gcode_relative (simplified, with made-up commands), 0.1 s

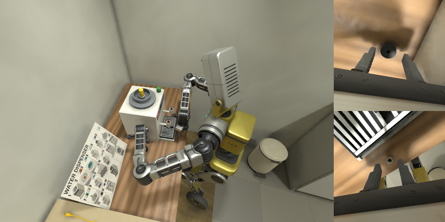R 262 2 54, 1 0 -100, -5 -100 0, 37. L 433 228 46, 0 0 -100, 34 -94 0, 60. Base. Camera 7 610 1066, 34 -55 -76, -86 -51 -1

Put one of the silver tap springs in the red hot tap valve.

T1 G91 G1 X-0.4 Y-0.8 Z-0.8 A-0.2 B0.3 C0.4 S36.8
